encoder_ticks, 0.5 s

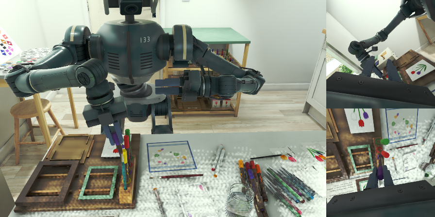R joints 84 19 -72 85 -92 95 -123, 493 -19 181, 0 20 -98, -13 97 20, 15. L joints 36 60 -31 118 146 -51 58, 386 108 298, 0 -100 -1, -56 1 -83, 34. Torso joints 309. Base. Camera 1084 92 601, -88 4 -48, 4 100 0
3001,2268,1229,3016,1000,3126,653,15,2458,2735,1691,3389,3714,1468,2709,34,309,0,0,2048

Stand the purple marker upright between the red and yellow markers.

3016,2229,1201,2989,981,3154,827,0,2459,2735,1690,3389,3714,1468,2709,34,309,0,0,2048
